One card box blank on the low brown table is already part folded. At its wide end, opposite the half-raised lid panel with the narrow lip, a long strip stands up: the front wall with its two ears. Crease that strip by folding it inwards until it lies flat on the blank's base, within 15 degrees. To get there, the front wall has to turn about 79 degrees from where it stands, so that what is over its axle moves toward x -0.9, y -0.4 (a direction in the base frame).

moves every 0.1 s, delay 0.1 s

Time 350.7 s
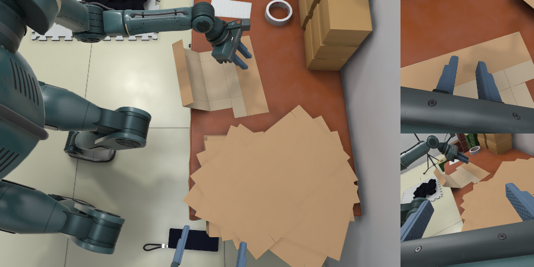C573 R503665247524526594595513472110e417663203 L532708374563575483466507406032e423669380

L480470506500500500540
L484478505500500500540
L489486503500500500540
L494493501500500501540
L498497501500500500537
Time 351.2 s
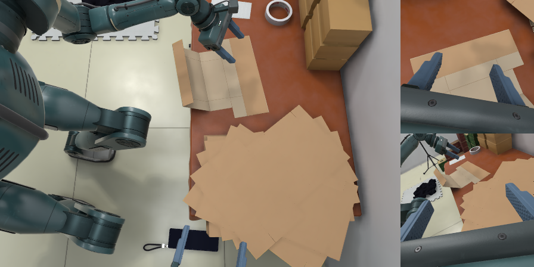C573 R503665247524526594595513472110e417663203 L523695376563575483466507406077e415670380

hold
hold
hold
hold
hold
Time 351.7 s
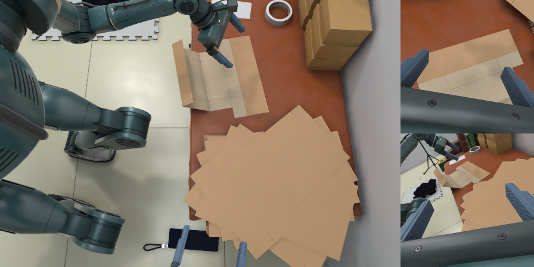C573 R503665248524526594595513472110e417663203 L523695377563575483466507406110e415670380

hold
hold
hold
hold
hold
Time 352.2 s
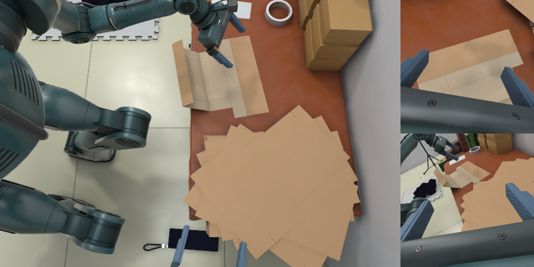C573 R503665248524526594595513472110e417663203 L523695377563575483466507406110e415670380

hold
hold
hold
hold
hold
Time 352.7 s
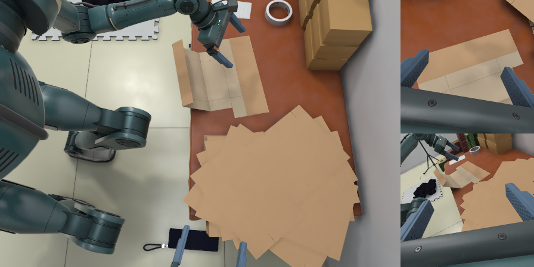C573 R503665248524526594595513472110e417663203 L523695377563575483466507406110e415670380

done
